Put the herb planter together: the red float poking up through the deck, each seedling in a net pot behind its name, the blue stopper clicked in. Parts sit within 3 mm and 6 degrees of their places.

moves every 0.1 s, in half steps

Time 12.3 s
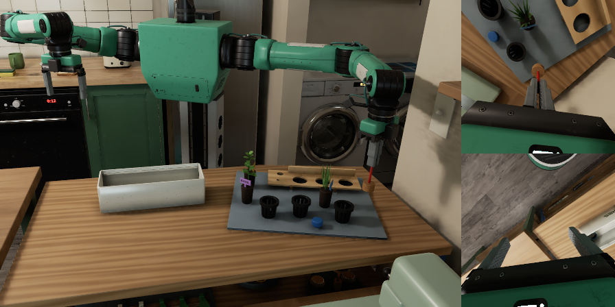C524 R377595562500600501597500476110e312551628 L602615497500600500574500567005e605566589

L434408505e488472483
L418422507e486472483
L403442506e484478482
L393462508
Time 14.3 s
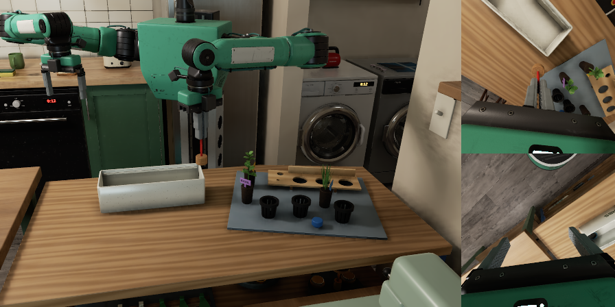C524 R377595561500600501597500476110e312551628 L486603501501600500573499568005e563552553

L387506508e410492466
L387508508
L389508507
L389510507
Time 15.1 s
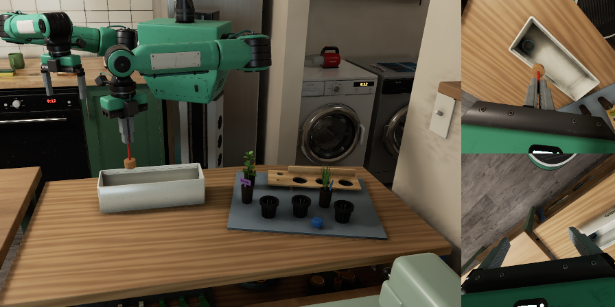C524 R377595561500600501597500476110e312551628 L436609503501600500573499568005e520554543

L427538506
L456542504
L484526501e476514500
L499508502e491504500
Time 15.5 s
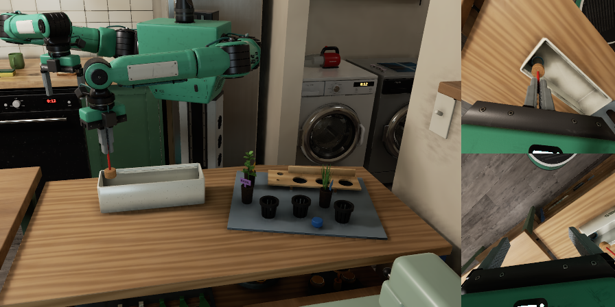C524 R377595561500600501597500476110e312551628 L424617504501600500573499568005e508558543

Le496502500
hold
hold
hold
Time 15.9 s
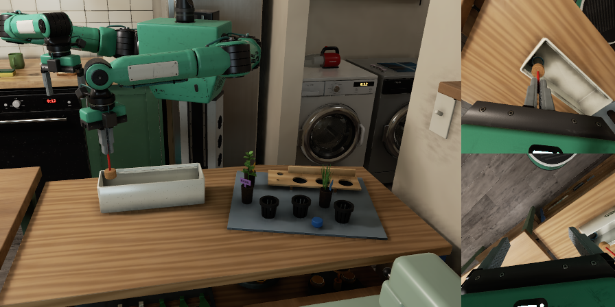C524 R377595562500600501597500476110e312551628 L424617504500600500573500568005e509558543

L505498502
L508498501
hold
hold
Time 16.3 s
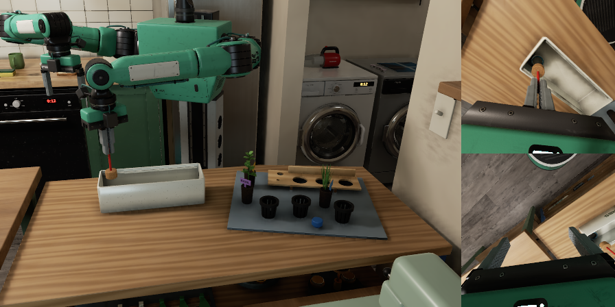C524 R377595562500600501597500476110e312551628 L425617504500600500573500568005e509558543

hold
L502534501
L503570499
L503586497
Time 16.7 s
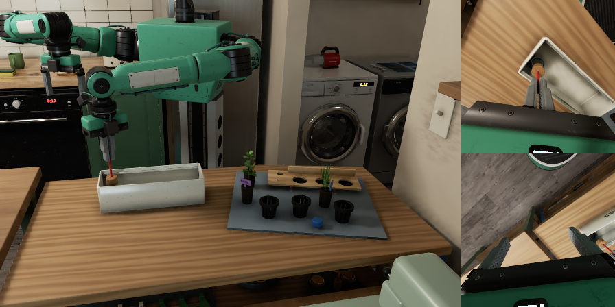C524 R377595562500600500597500476110e312551628 L425624503500600500573500568005e509562543

L503578499
L502558501
L504536502
L504516502
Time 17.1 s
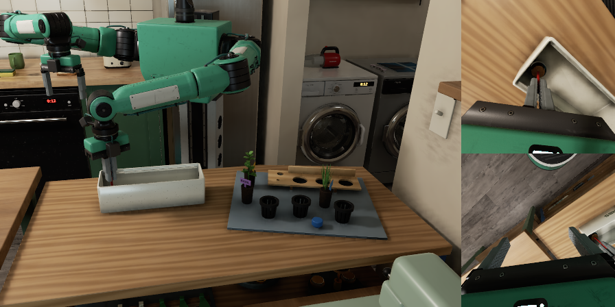C524 R377595561500600501597500476110e312551628 L425638503500600500573500568005e508569542

hold
hold
L503498503500498500525
hold
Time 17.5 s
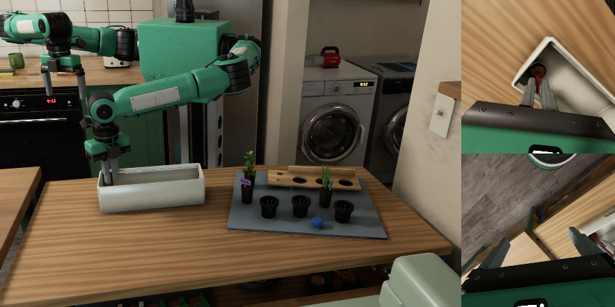C524 R377595562500600500597500476110e312551628 L425639503500600500573500569024e508569542

hold
hold
L502492501
L502464501
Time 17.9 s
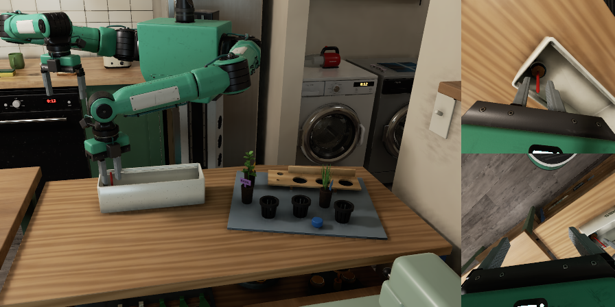C524 R377595561500600501597500476110e312551628 L425638503501600500573500569030e508569542

L507434503
L526418510500496500500
L549422518500492500500e552456502
L577450524500490500500e576464502
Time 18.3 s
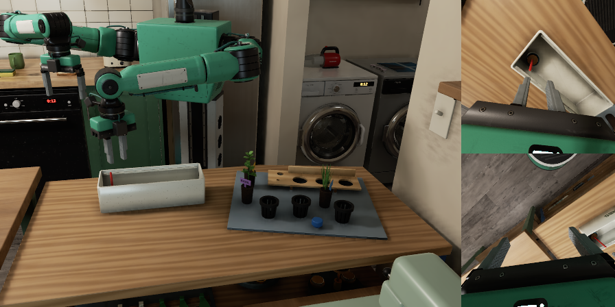C524 R377595562500600500597500476110e312551628 L432622505500600499570500571030e515560542

L596480530502488501500
L604496532502486501500
L606500533500484500500
L605502535500484500500
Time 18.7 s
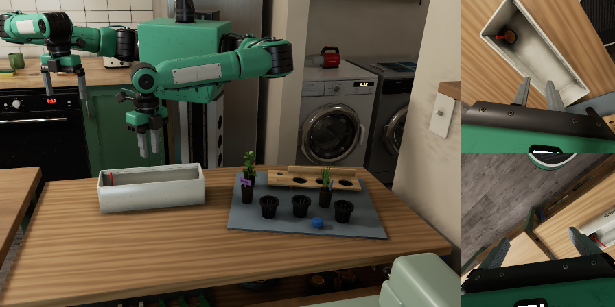C524 R377595561500600501597500476110e312551628 L454621512500600499562501579030e538557544

L605504535500486500500
L605504535501486498500
L603504534503486499500e592500535
L603504534502486501500e591502541
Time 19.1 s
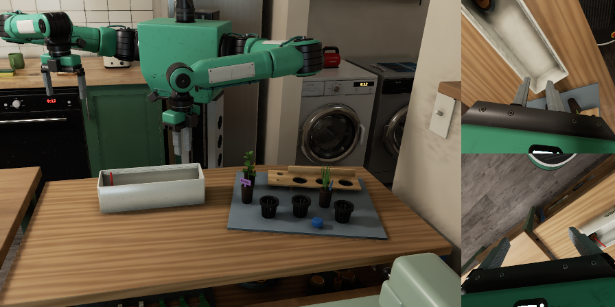C524 R377595561500600501597500476110e312551628 L477622519500600500553500585030e560557551

L603504534500486500500e590504548
L605504535501486498500
L603502534501486498500
L603502534500486500500
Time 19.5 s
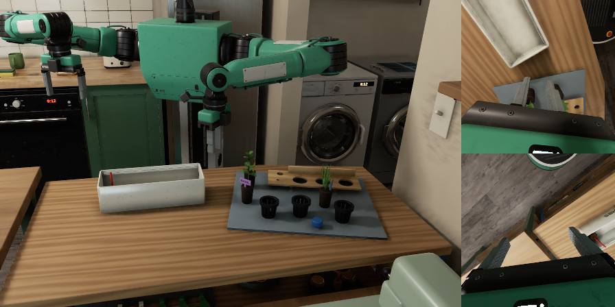C524 R377595561500600501597500476110e312551628 L500623527500600499544501590030e581559564

L603502534500486500500
L603502534501484498500
L601502533501484498500
L601504535500486500500
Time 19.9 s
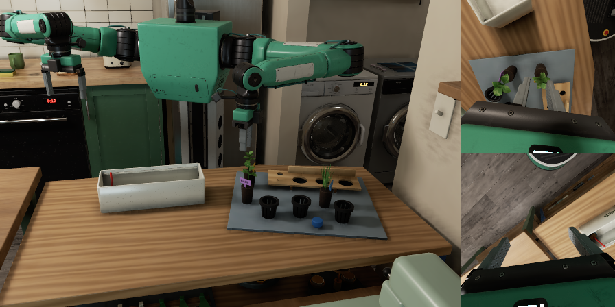C524 R377595561500600501597500476110e312551628 L522624534500600500533501594030e599564581

L601504535500486500500
L601502533501486498500
L601502533501486498500
L601506535500486500500
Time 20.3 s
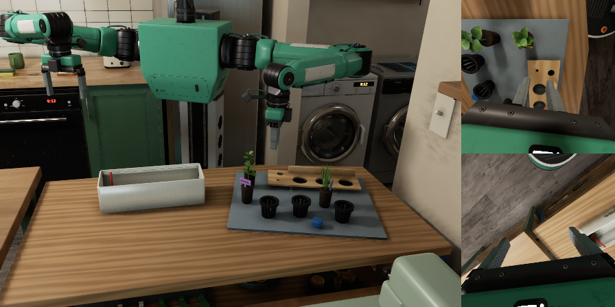C524 R377595561500600501597500476110e312551628 L545625541500600500523501597030e612570601

L601510535500486500500
L601516533501486498500
L598526531501486498500
L590540530501486498500e514524576
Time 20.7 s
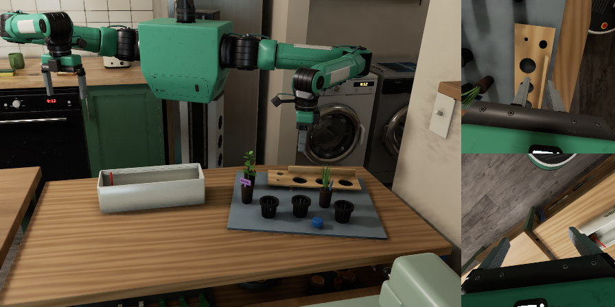C524 R377595561500600501597500476110e312551628 L567630548500600500512500599030e618575622

L578554527500486500500e508526565
L551562519
L524562511498496499500
L508538506
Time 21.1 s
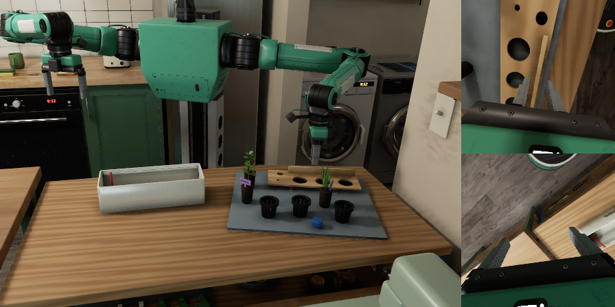C524 R377595561500600501597500476110e312551628 L576644551500600500507500600030e620578633

L501510503
hold
hold
hold
hold
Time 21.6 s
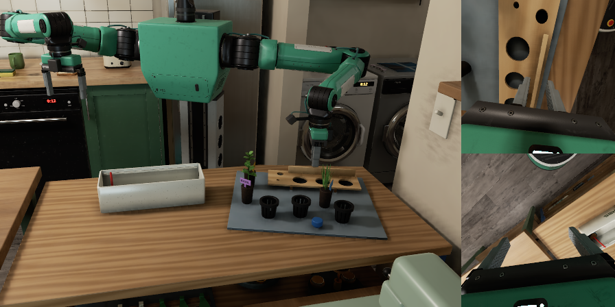C524 R377595561500600501597500476110e312551628 L577644551500600499506501600030e620578633

L496496500
L493496501
hold
hold
hold
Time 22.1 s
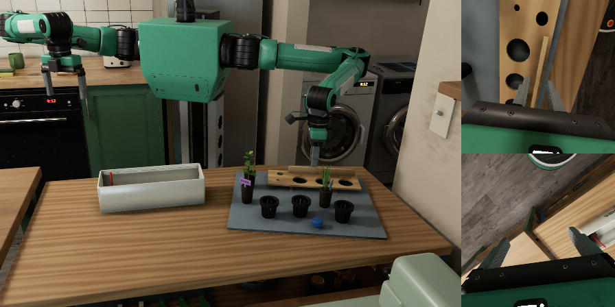C524 R377595561500600501597500476110e312551628 L576644551500600499507501600030e620578632

L501516503
L499534502503500499500
L499536502
L500528500
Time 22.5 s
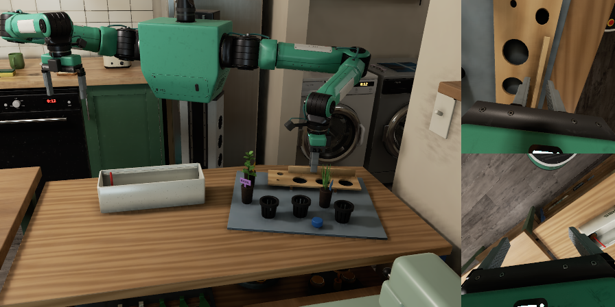C524 R377595561500600501597500476110e312551628 L576650551500600501507499600030e619577630

L499514502
hold
hold
hold
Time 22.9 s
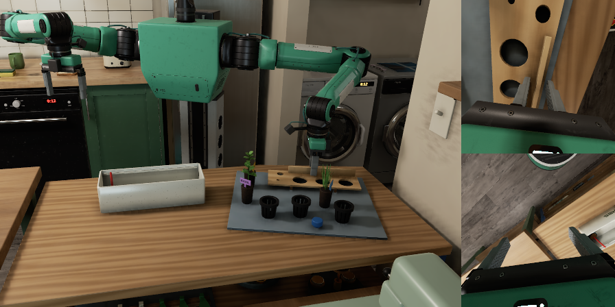C524 R377595561500600501597500476110e312551628 L576652551500600501507499600030e619577630

L499498502498500499477
hold
hold
hold
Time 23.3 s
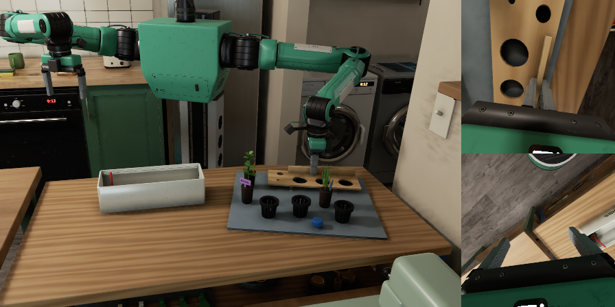C524 R377595561500600501597500476110e312551628 L576652551501600500507500600008e619577630

L499492502
L499468502
L499440502
L498412504e500510509
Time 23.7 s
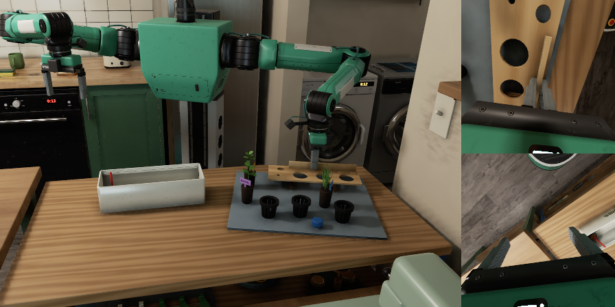C524 R377595561500600501597500476110e312551628 L576645551500600500507500600008e620577631

L495394502500498500500e501508503
L481390498e498502481
L463398494500496500500
L435420488500494500500
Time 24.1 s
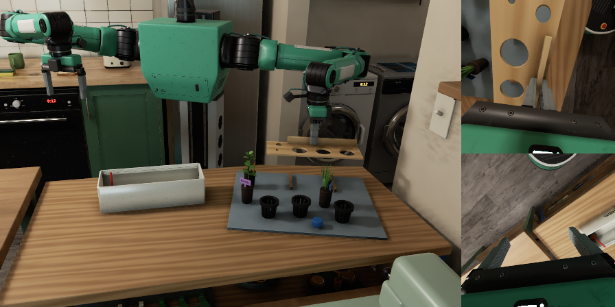C524 R377595561500600501597500476110e312551628 L572623550500600500505500600008e619578629

L411446484500494500500
L395468479500494500500
L391484479500494500500
L390494481500492500500
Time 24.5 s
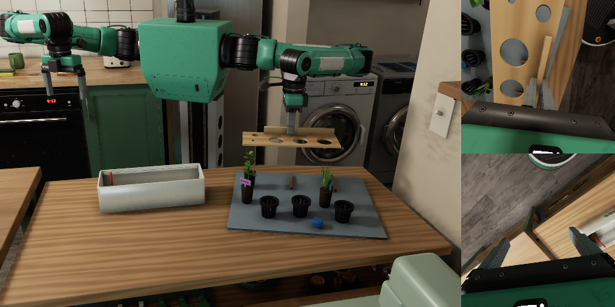C524 R377595561500600501597500476110e312551628 L551615545501600500500500600008e615571611

L390500481499492502500
L391500479499494502500e451468401
L391500479500494500500e443464399
L389500478499492502500e435468402
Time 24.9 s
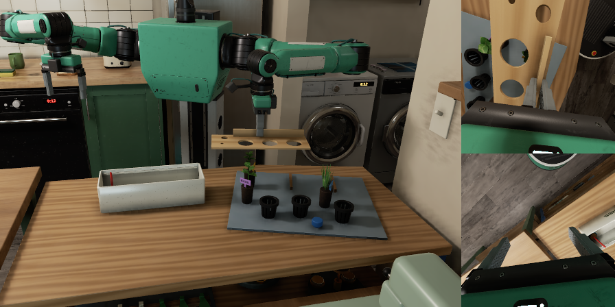C524 R377595561500600501597500476110e312551628 L527616540501600501494500600008e605564589

L389500478499492502500e429474406
L391500479499494502500e425474413
L391500479497494501500
L393500480497494501500
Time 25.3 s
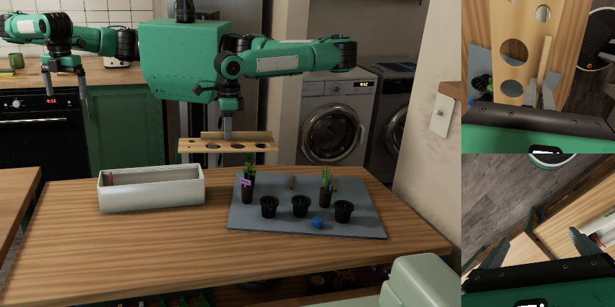C524 R377595561500600501597500476110e312551628 L503616535500600500489500599008e588558570

L393500480500492500500
L391500479500492500500
L391500479499494502500e400488439
L393504480499494502500e399490447
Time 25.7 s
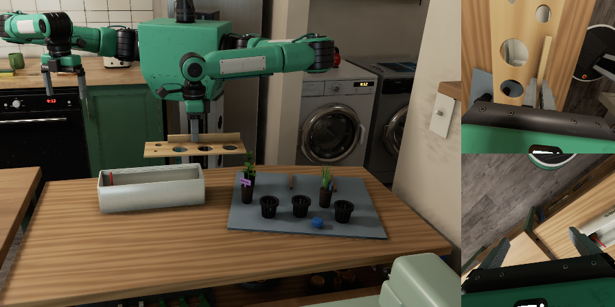C524 R377595561500600501597500476110e312551628 L479617530500600501483500599008e567555555

L394506478497492501500e396496453
L395514479497492501500e396504459
L402520479499494502500
L428532485499496502500
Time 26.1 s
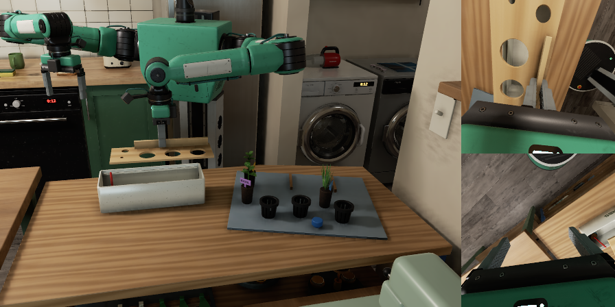C524 R377595561500600501597500476110e312551628 L456620525500600500478500597008e545556546

L456538491
L484526497
hold
L504498502
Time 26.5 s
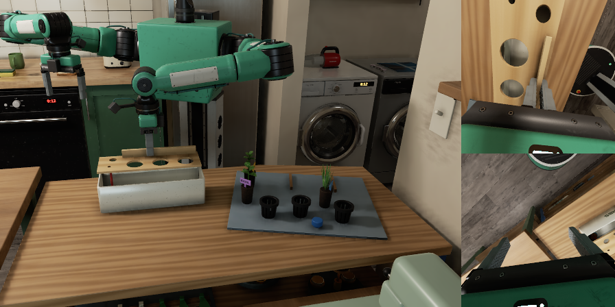C524 R377595561500600501597500476110e312551628 L449626523500600500477500597008e539559544

hold
hold
hold
L504498502
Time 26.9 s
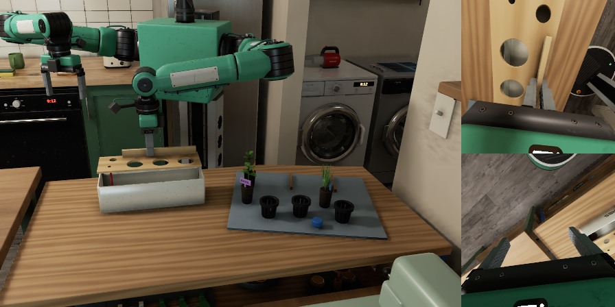C524 R377595561500600501597500476110e312551628 L449626523500600500477500597008e539559544

L505498502
hold
L504498502
hold
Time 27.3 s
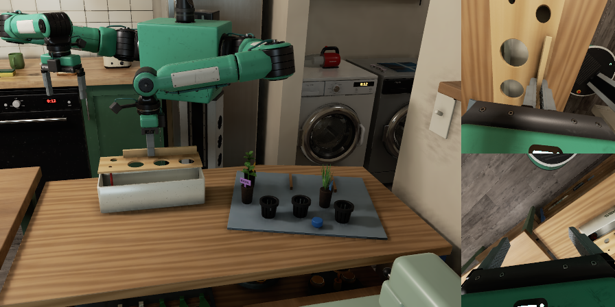C524 R377595561500600501597500476110e312551628 L450626523500600500477500597008e539559544

hold
L502502501501498498500
L502506501
L500514500502500496500
L502518501503500497500
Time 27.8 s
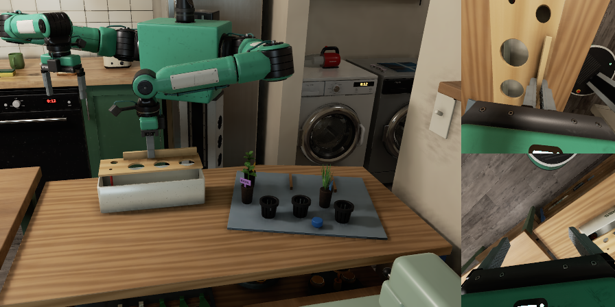C524 R377595561500600501597500476110e312551628 L450628523502600501476500597008e538560544

L503520503507500499500
L503520503511500500500
L503516503
L502510501504500500500
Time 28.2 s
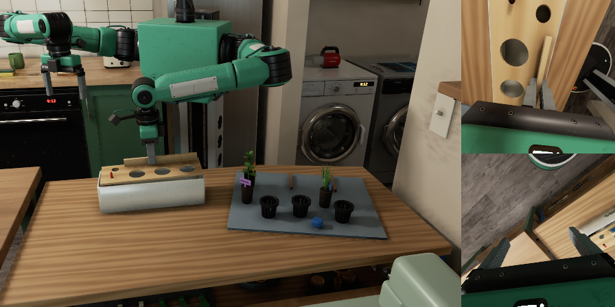C524 R377595561500600501597500476110e312551628 L450633523502600507476494597008e537563544

L499504502
L497500501
L497500501498500504500
L500502500498500505500
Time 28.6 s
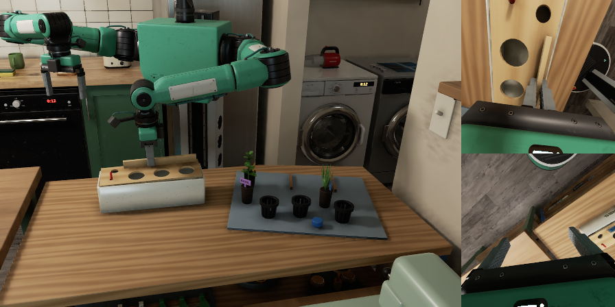C524 R377595561500600501597500476110e312551628 L449634523501600508476493597008e537564543

L503502499
L505502498497500501500
L504506500492500499500
L504510502486500496500
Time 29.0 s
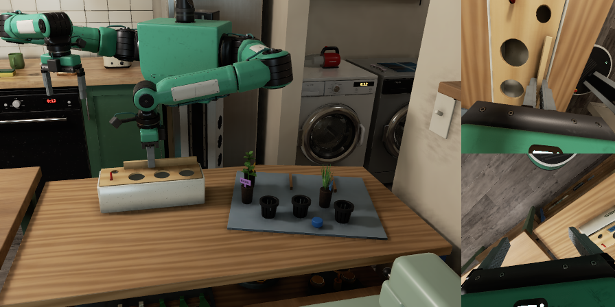C524 R377595562500600500597500476110e312551628 L450635523500600505476496597008e538564544

L503510503490500498500
L500510504
hold
hold
